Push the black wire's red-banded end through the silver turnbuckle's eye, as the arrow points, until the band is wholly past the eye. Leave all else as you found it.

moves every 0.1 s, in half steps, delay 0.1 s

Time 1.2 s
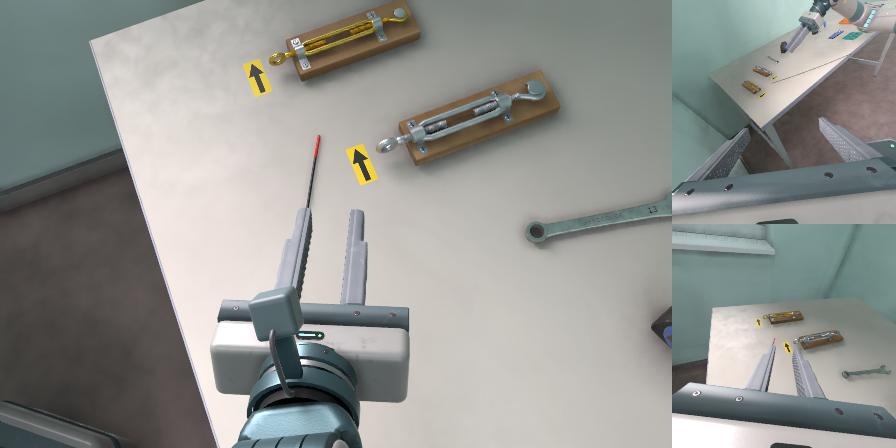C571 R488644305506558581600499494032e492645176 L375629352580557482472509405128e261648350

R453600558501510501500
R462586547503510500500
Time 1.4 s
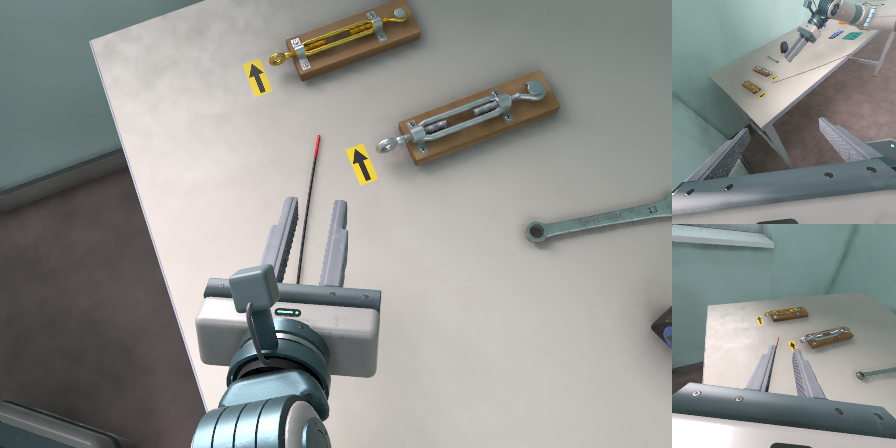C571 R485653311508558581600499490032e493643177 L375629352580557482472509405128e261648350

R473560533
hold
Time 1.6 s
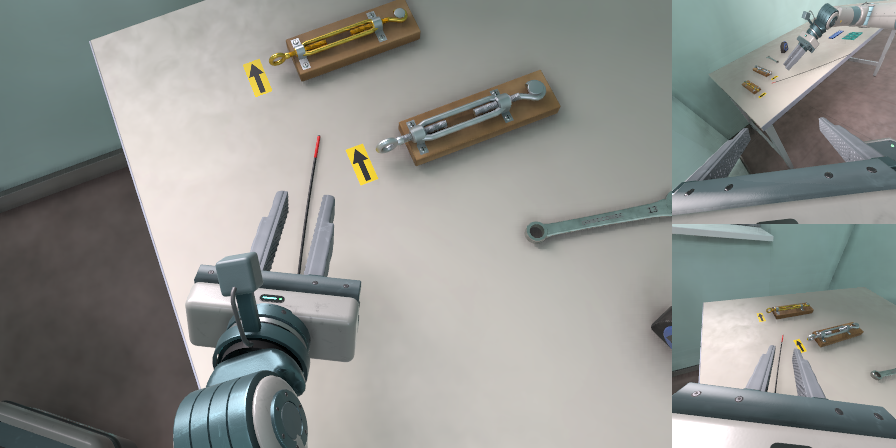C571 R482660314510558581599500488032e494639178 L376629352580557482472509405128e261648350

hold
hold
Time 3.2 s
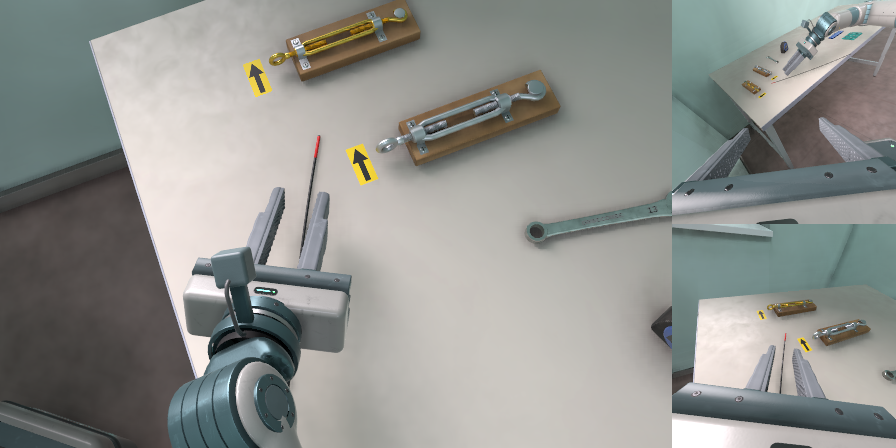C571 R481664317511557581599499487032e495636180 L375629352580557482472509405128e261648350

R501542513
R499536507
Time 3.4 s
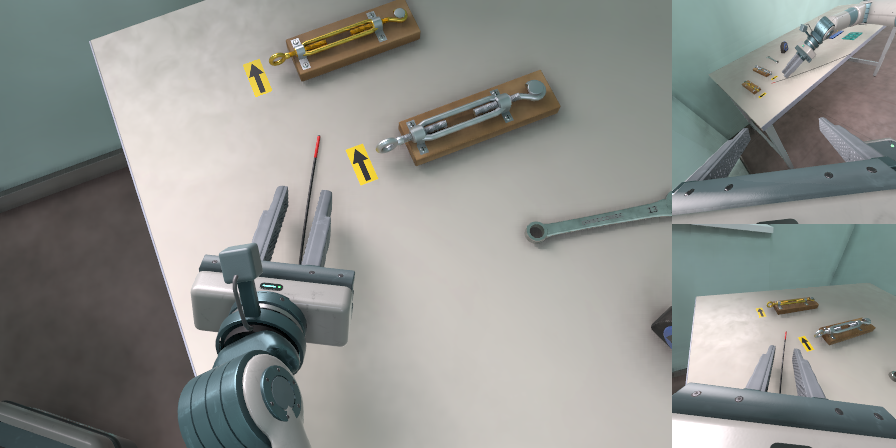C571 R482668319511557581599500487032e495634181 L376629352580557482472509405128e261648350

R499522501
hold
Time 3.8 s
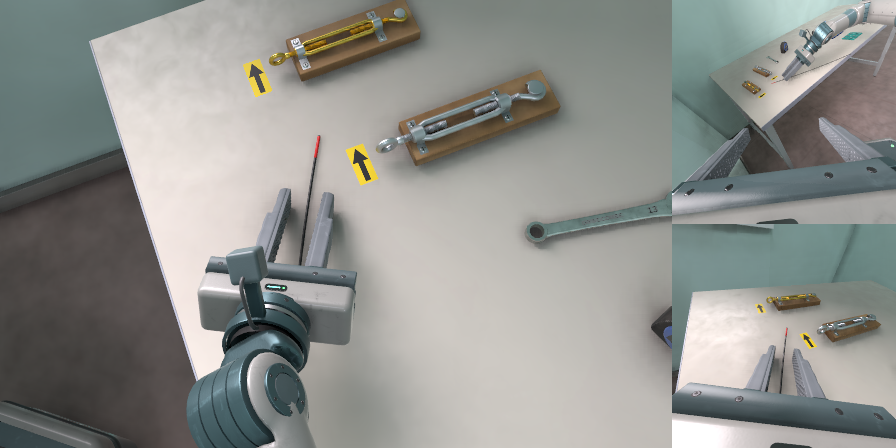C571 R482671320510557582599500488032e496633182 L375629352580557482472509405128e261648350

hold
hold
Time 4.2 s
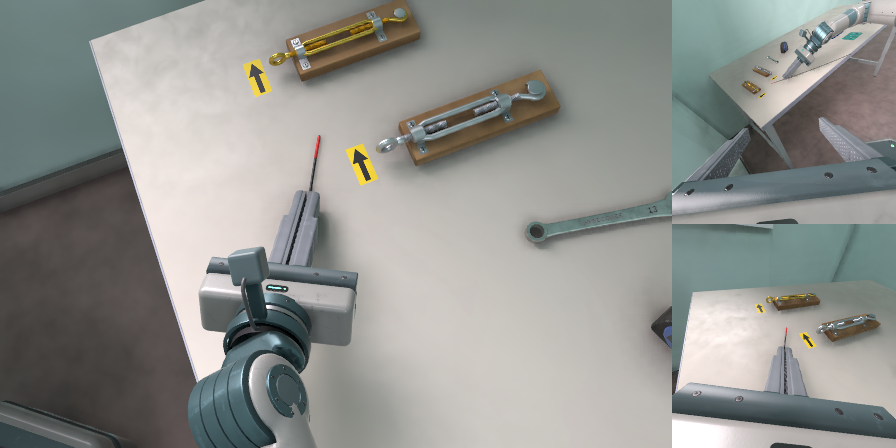C571 R482671319510557582599500487001e496633182 L375629352580557482472509405128e261648350

hold
R504490496500496500500
R513478490500492500500
R530466482500484500500e487538476
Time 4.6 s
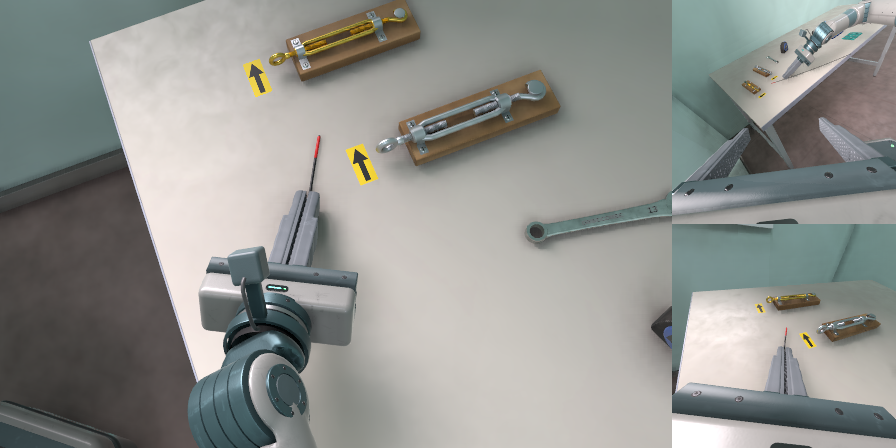C571 R482671319510557582599500488001e496633182 L375629352580557482472509405128e261648350

R545458472500474500500
R564462462499464499500
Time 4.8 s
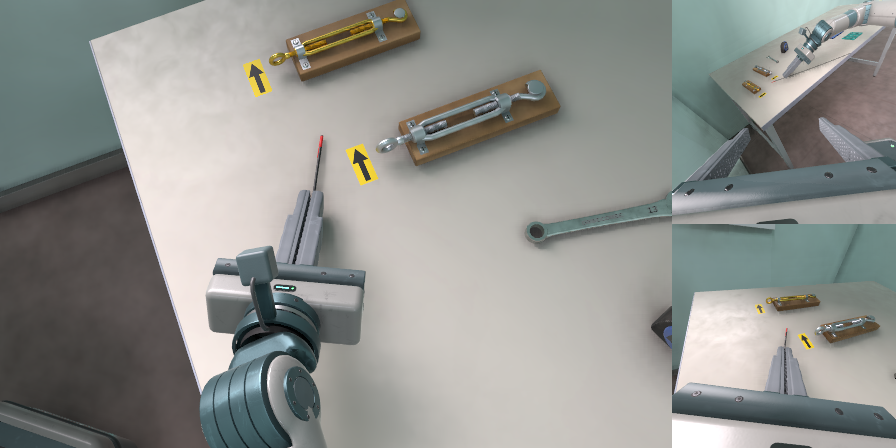C571 R484669319508557582600500491001e495637180 L375629352580557482472509405128e261648350

R576470455500458500500
R583478453501456499500
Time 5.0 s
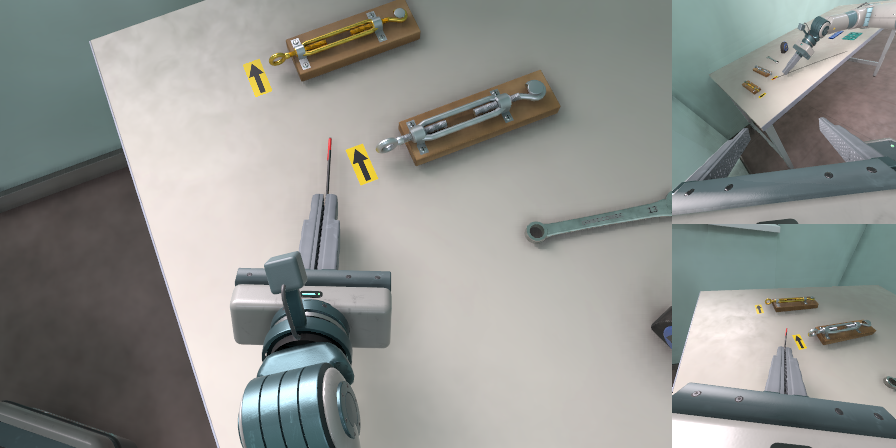C571 R488667316501558582600500499001e493641177 L375629352580557482472509405128e261648350

R586486456503454500500
R583492467503456500500
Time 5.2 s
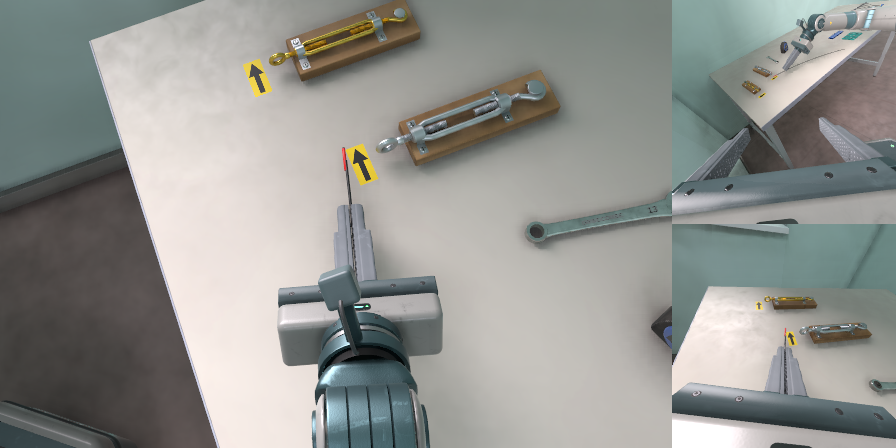C571 R495665313492558581599500510001e492644175 L376629352580557482472509405128e261648350

R576496480503460500500
R562498497501468499500
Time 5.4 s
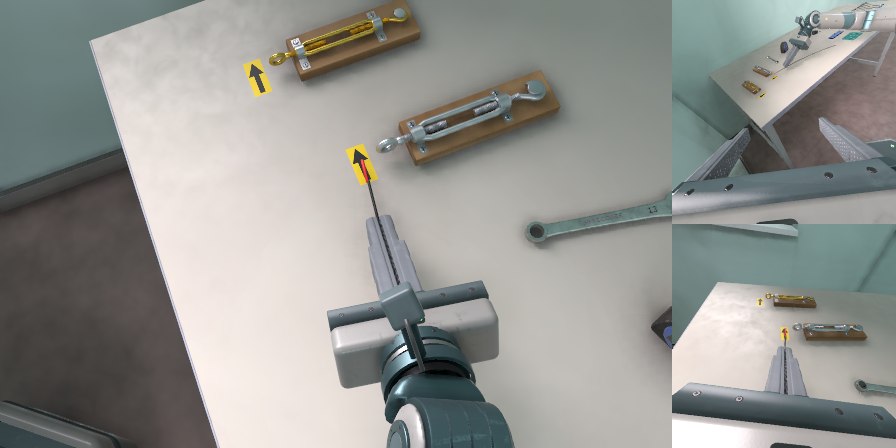C571 R501665309482558580598501522001e492645176 L376629352580557482472509405128e261648350

R548498508501478499500
R530498510
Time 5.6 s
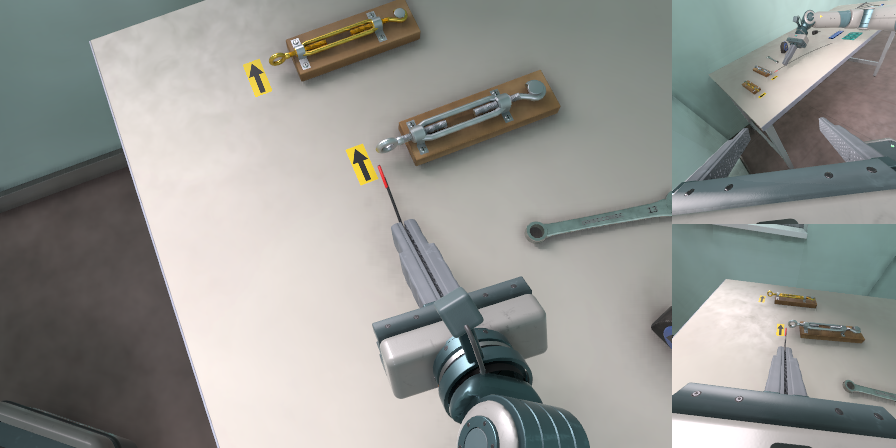C571 R507665309474557578595501532001e493641178 L376629352580557482472509405128e261648350

hold
hold
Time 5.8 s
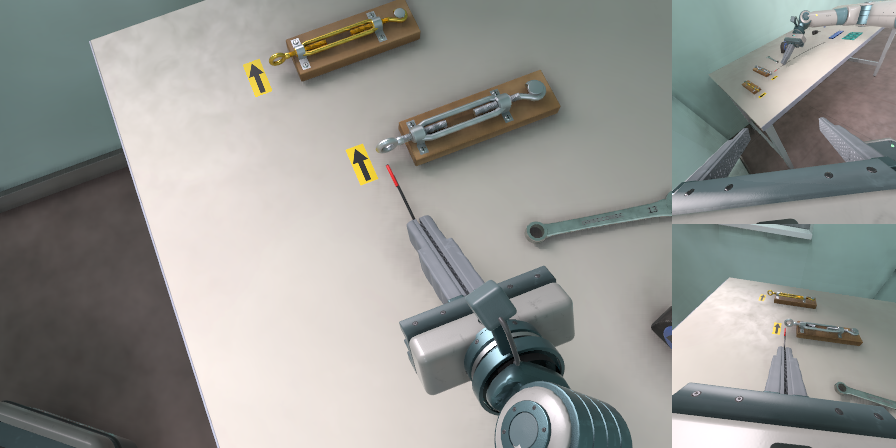C571 R510665310470557576593500536001e495636181 L376629352580557482472509405128e261648350

hold
hold
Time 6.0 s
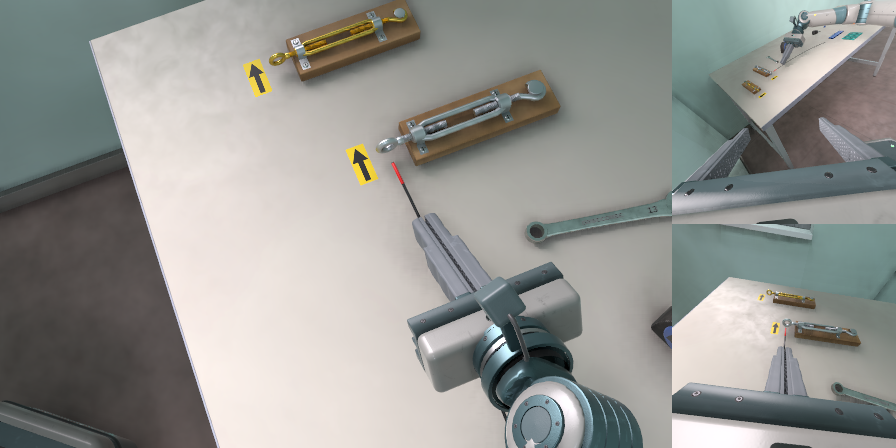C571 R511665310470557576593500537001e495635182 L376629352580557482472509405128e261648350

R499498499
hold
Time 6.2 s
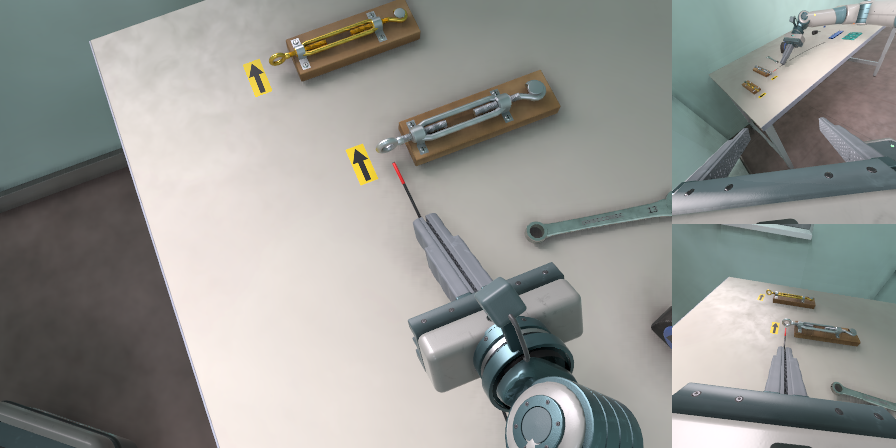C571 R511665310470557576593500537001e495635182 L376629352580557482472509405128e261648350

hold
R497496497
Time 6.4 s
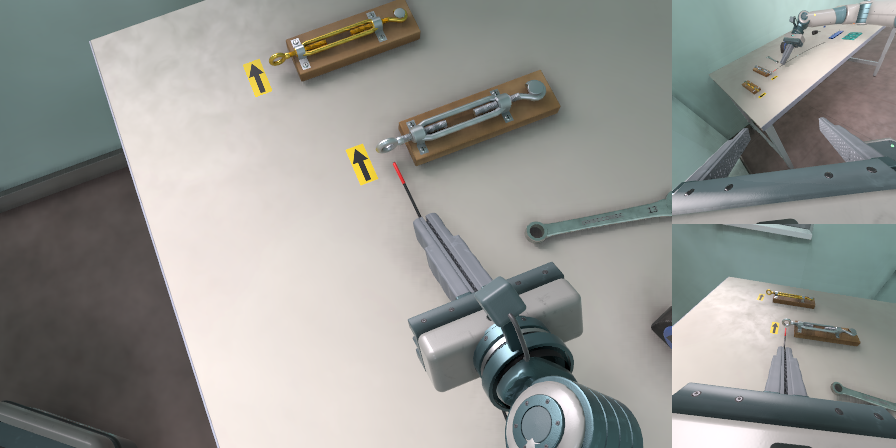C571 R511665310470557576593500536001e495635182 L376629352580557482472509405128e261648350

R496496499
R494496503
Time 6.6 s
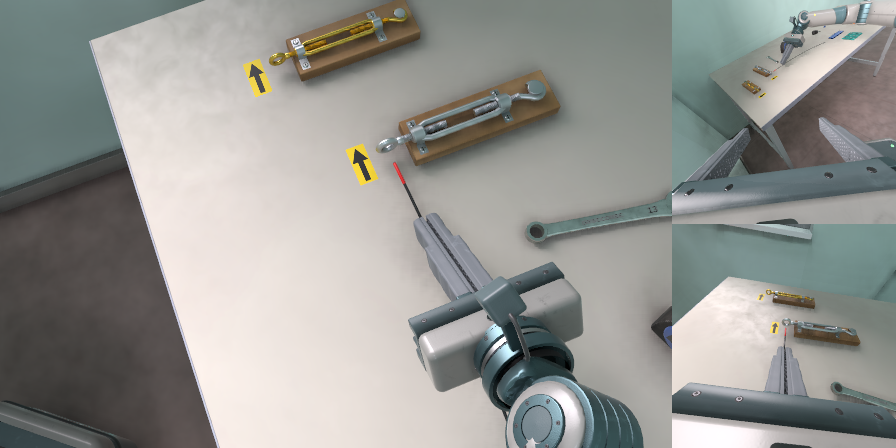C571 R511665310470557576593500536001e495635182 L376629352580557482472509405128e261648350

R493496510
R490494518
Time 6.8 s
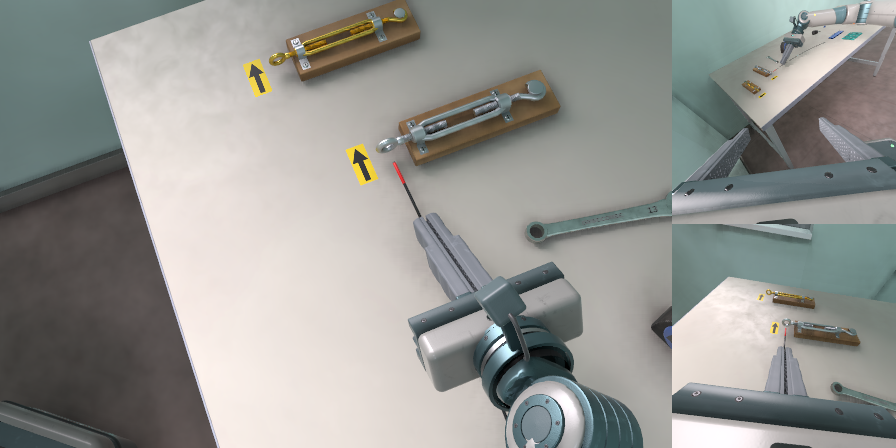C571 R511665310470557576593500536001e495635182 L375629352580557482472509405128e261648350

R489494525
R486496531
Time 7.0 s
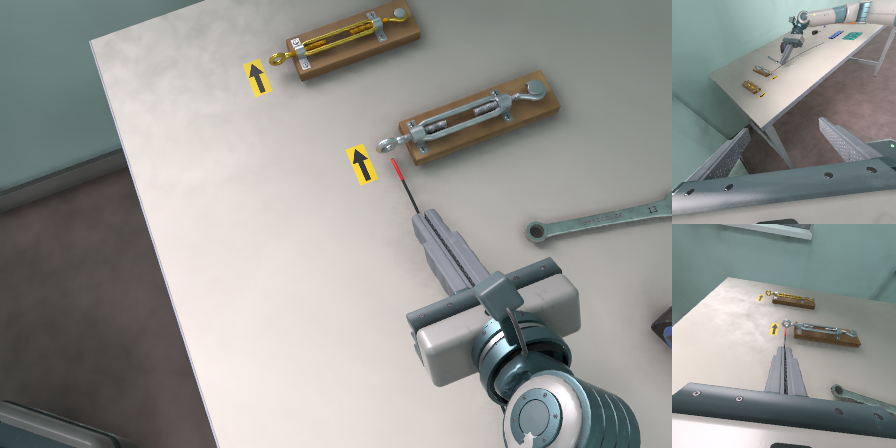C571 R511665312470557576593500536001e496633182 L376629352580557482472509405128e261648350

R483496537
R479498541e510424541
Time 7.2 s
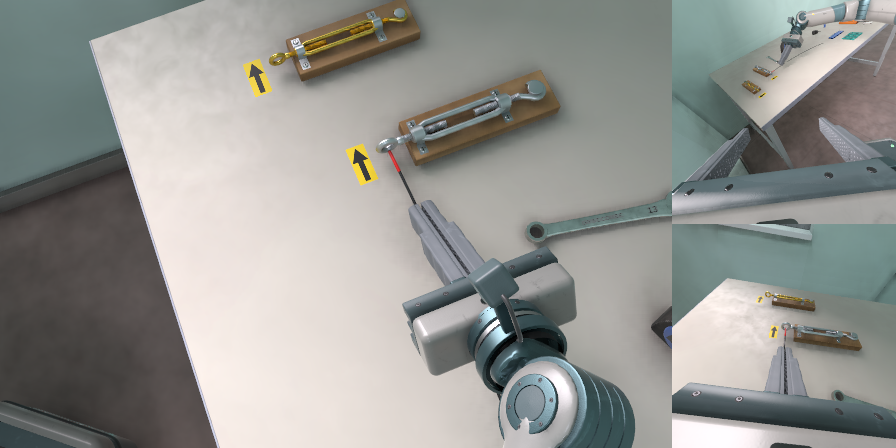C571 R510665314470557576593500537001e496629184 L376629352580557482472509405128e261648350

R477500545
R476500547
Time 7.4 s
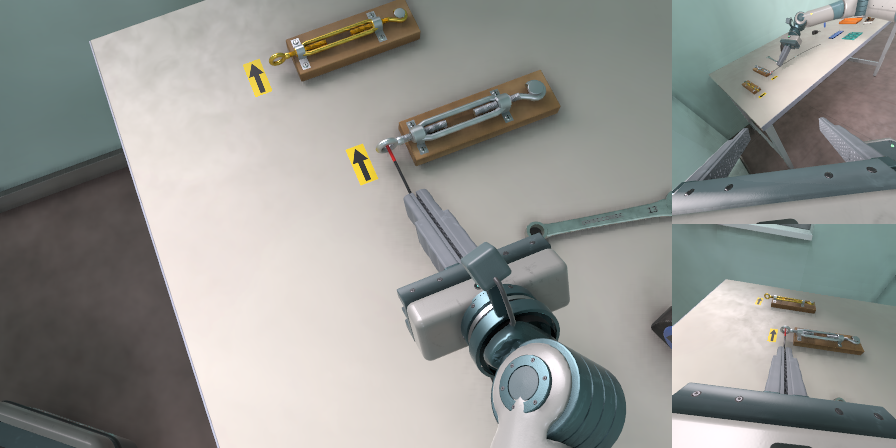C571 R509665317470557576593500537001e497623186 L376629352580557482472509405128e261648350

R477502545
R479500541
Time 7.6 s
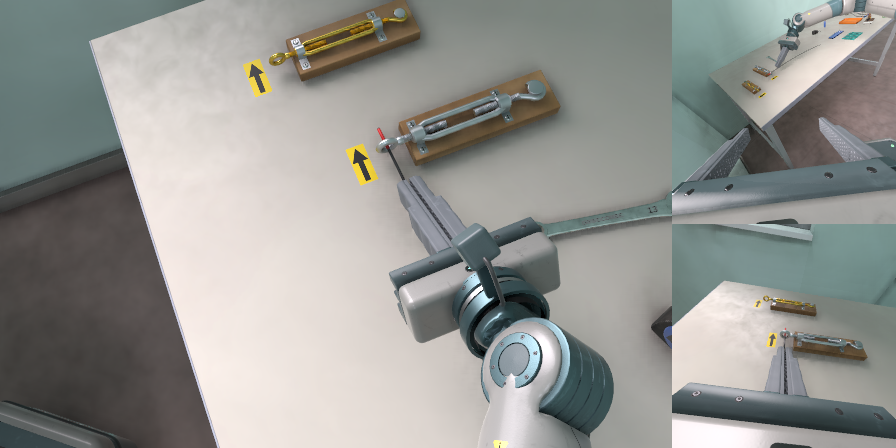C571 R507665321470557576593500537001e498618190 L376629352580557482472509405128e261648350

R482500535
R484498530
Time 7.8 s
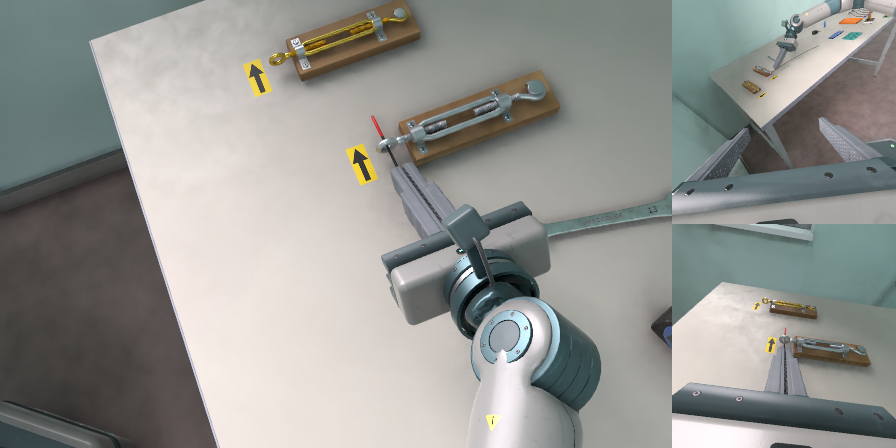C571 R506666325470557576593500537001e498614193 L376629352580557482472509405128e261648350

R486498525
hold
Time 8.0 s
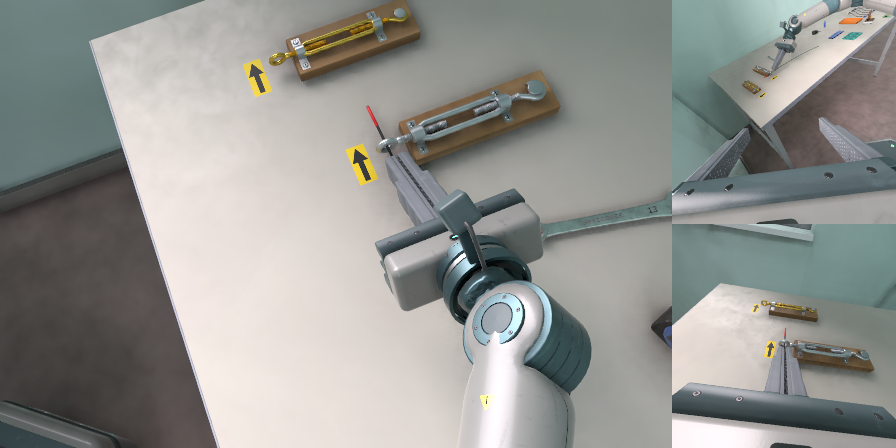C571 R504666327470557576593500537001e498611196 L375629352580557482472509405128e261648350

hold
hold
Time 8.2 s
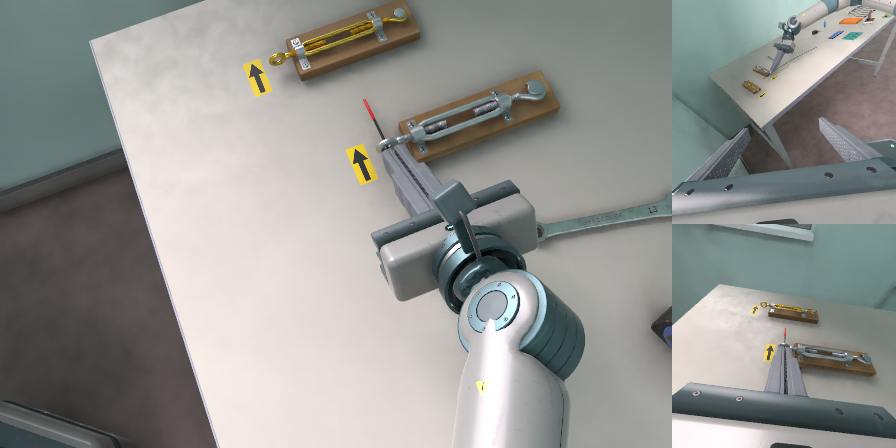C571 R504666329470557576593500536001e498610198 L375629352580557482472509405128e261648350

hold
hold
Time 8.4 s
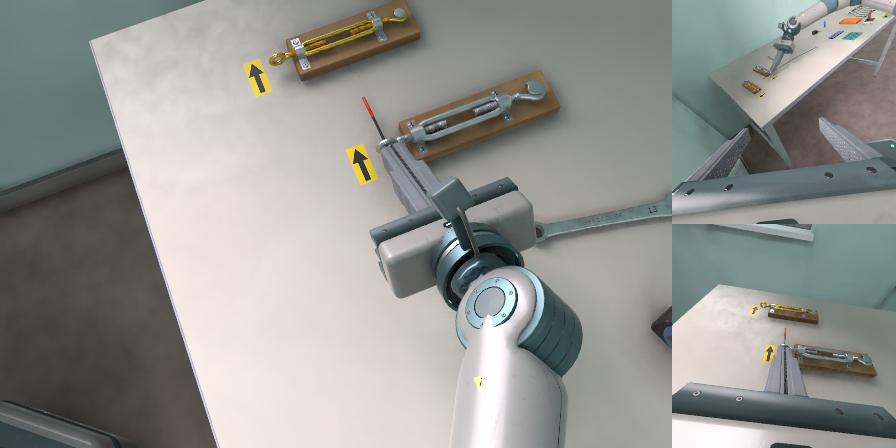C571 R504666329470557576593500536001e498610198 L375629352580557482472509405128e261648350

hold
hold
R496496496
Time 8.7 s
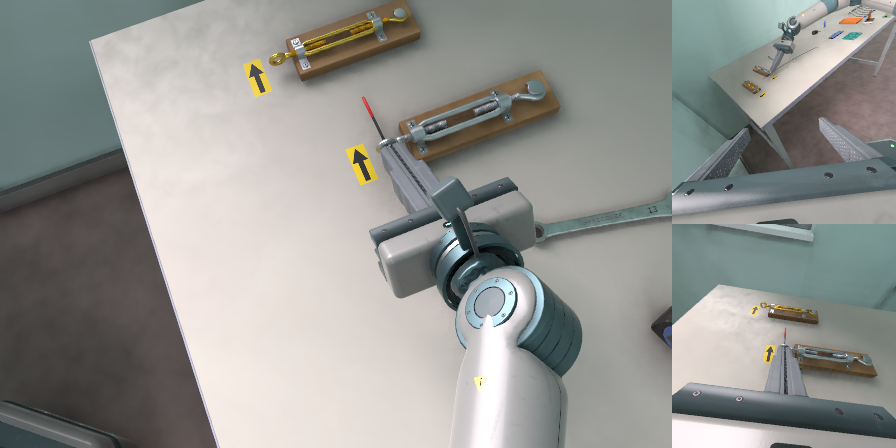C571 R504666330470557576593500536001e498610198 L375629352580557482472509405128e261648350

hold
hold
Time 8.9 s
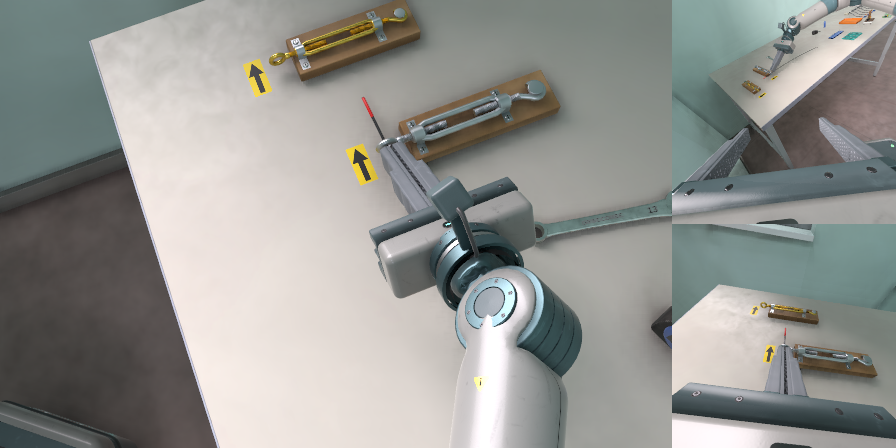C571 R503666329470557576593500536001e498610198 L375629352580557482472509405128e261648350

hold
hold
R499496499500500500518
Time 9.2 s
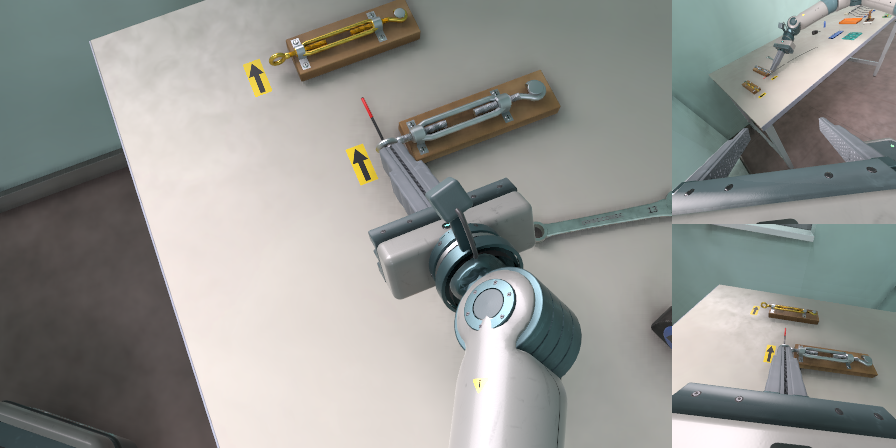C571 R503666329470557576593500536001e498610198 L375629352580557482472509405128e261648350

hold
hold
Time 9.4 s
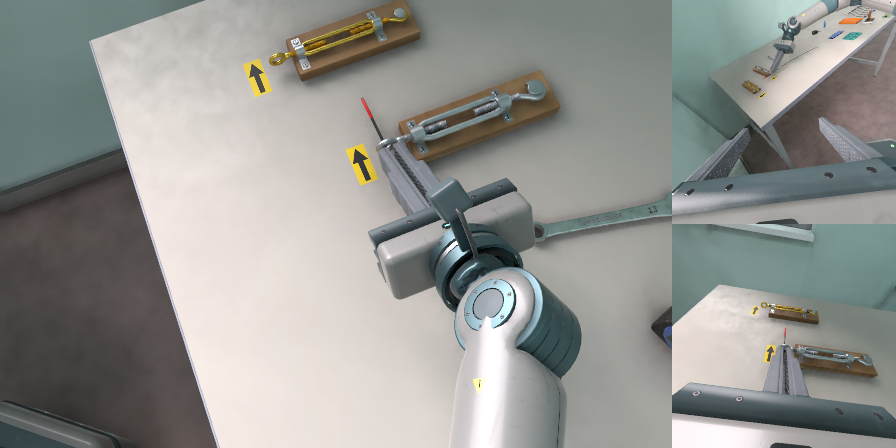C571 R503666329470557576593500536004e498610198 L376629352580557482472509405128e261648350

hold
R499490493
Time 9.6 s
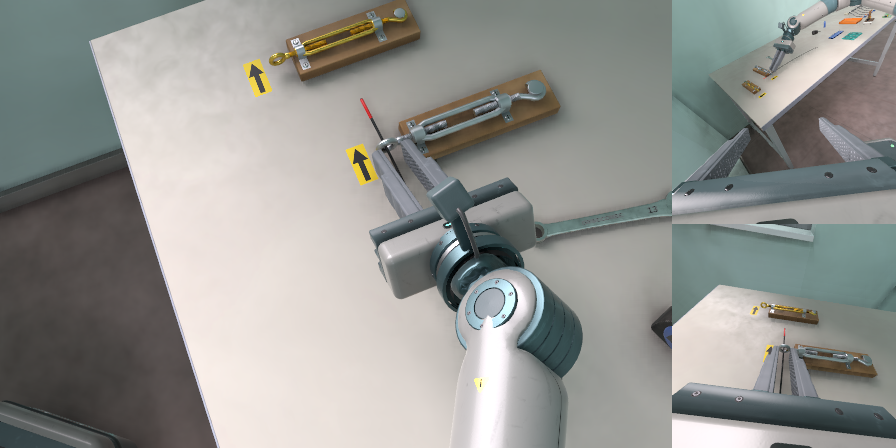C571 R504666329470557576593500536019e498610198 L376629352580557482472509405128e261648350

R501476482
R508454466500500500520
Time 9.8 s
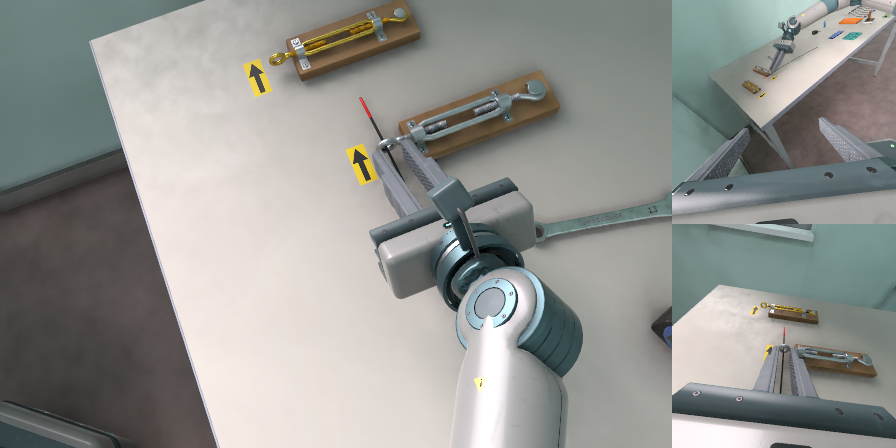C571 R504666329470557576593500536019e498610198 L376629352580557482472509405128e261648350

R514432452
R520416441500500500536
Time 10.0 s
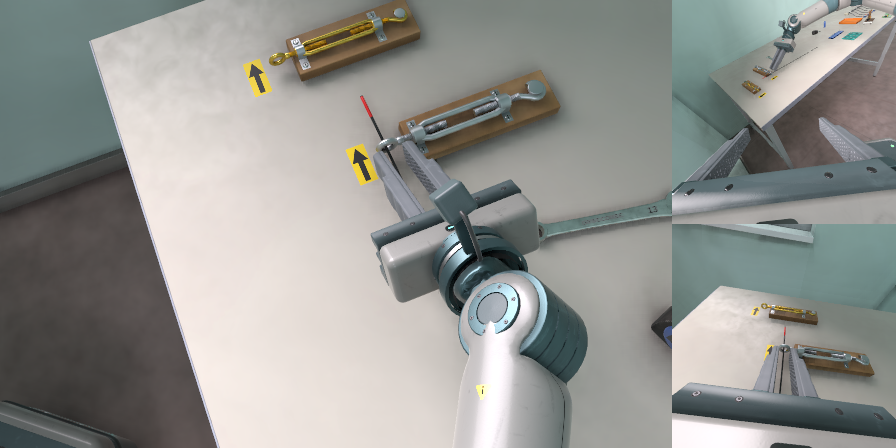C571 R504664328470557576593500536024e498610196 L376629352580557482472509405128e261648350

R523410435
R523412435
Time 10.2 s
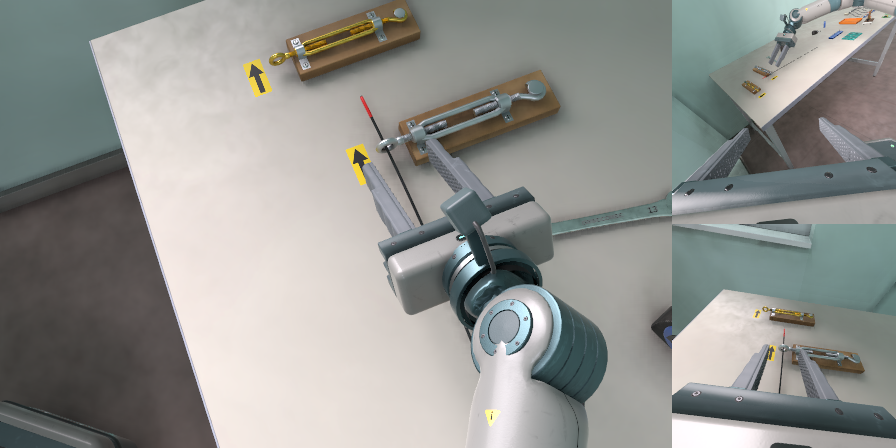C571 R506658323470557577593500536060e497613191 L376629352580557482471509405128e261648350

R520422441
R514440455
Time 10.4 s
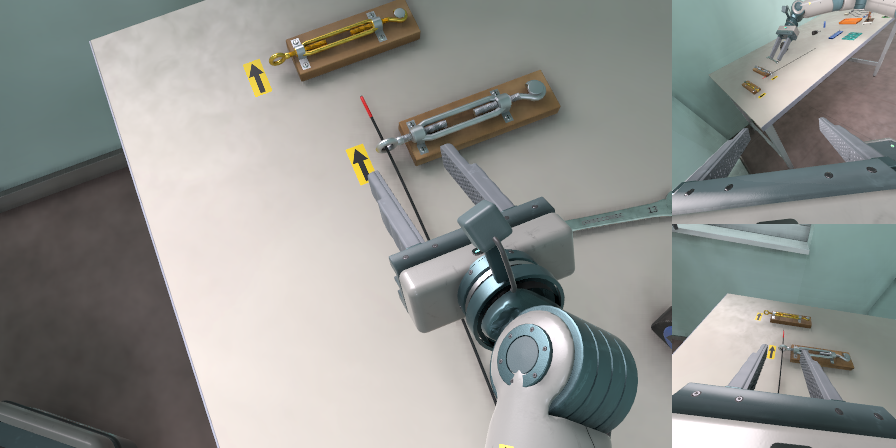C571 R508651319470557577593500536060e497618187 L375629352580557482471509405128e261648350

R507462470
hold
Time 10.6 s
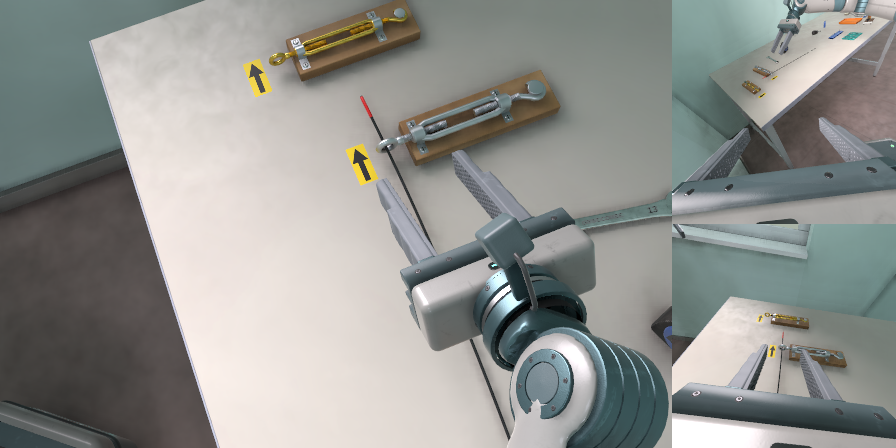C571 R509646315470557577593500536060e497623186 L375629352580557482472509405128e261648350

hold
hold
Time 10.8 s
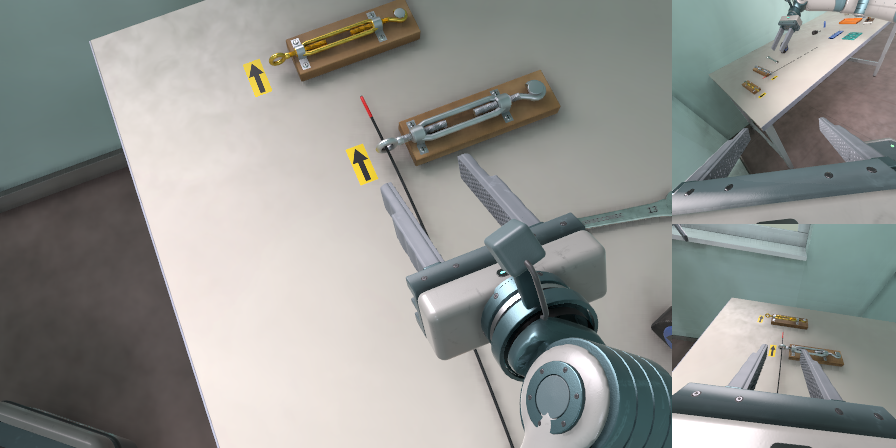C571 R510644313470557577593500536060e497625185 L375629352580557482472509405128e261648350

hold
hold
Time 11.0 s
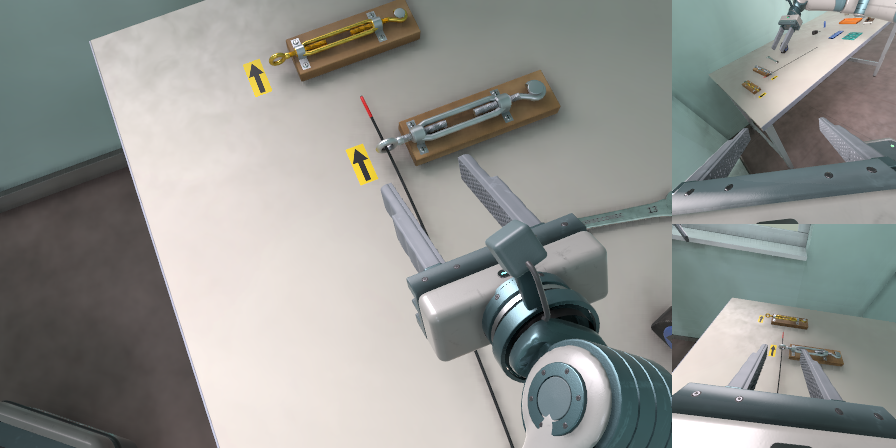C571 R510644313470557576593500536060e497625185 L375629352580557482472509405128e261648350

hold
hold
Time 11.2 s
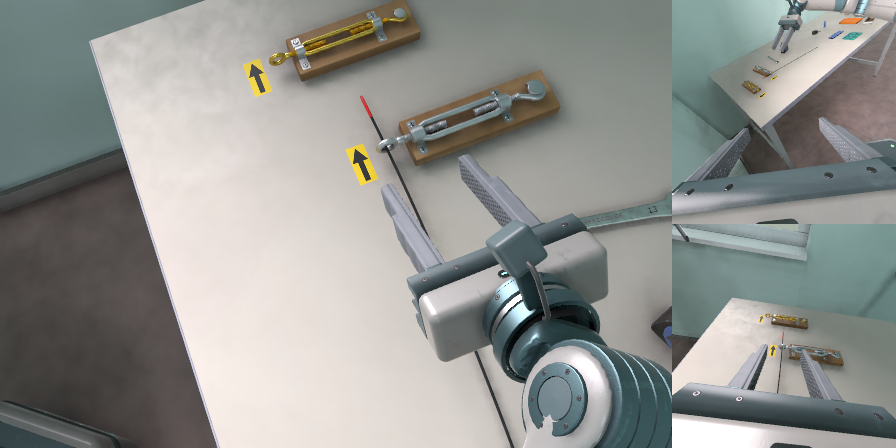C571 R510644313470557576593500536060e497625185 L376629352580557482472509405128e261648350

hold
hold
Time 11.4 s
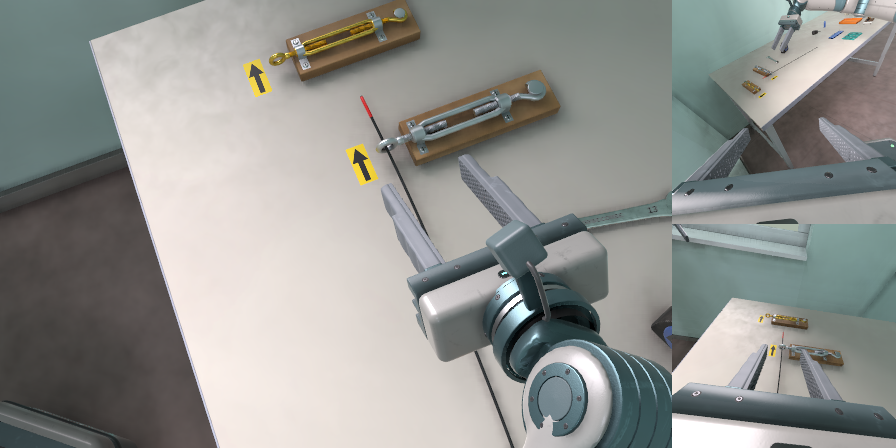C571 R510643313470557576593500536060e497625185 L376629352580557482472509405128e261648350

hold
hold
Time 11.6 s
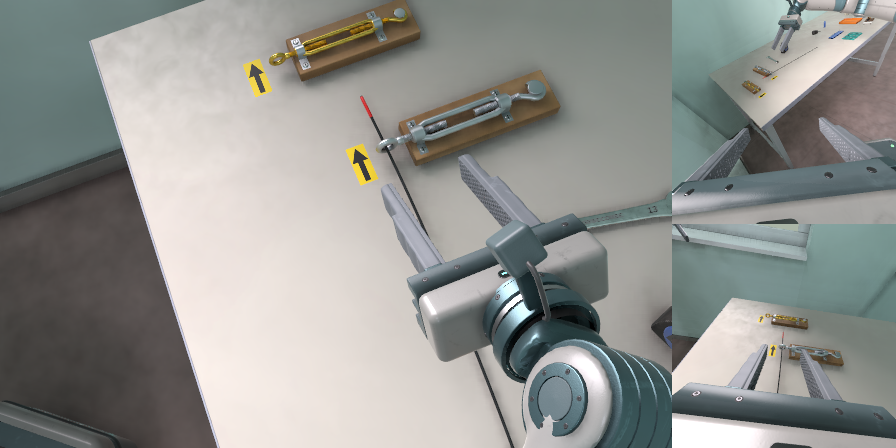C571 R510643313470557576593500536060e497625185 L376629352580557482472509405128e261648350

done
